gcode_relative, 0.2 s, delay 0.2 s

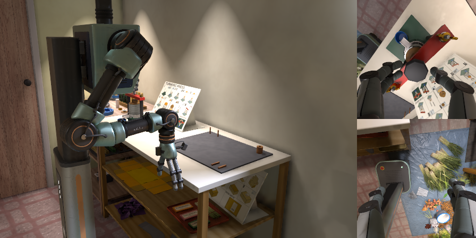R 185 -260 897, 0 -6 -100, 1 -100 6, 126, tips 0 -75 146, 12 74 147, -12 74 147. L 426 669 1083, 0 0 -100, 71 70 0, 57, tips 0 37 145, 12 -36 146, -12 -37 147. Base. Camera -310 -1192 1426, 48 83 -27, 87 -50 1

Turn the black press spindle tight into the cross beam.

T2 G91 G1 X0.3 Y-0.1 Z0.2 A0.0 B0.1 C23.6 S57.0
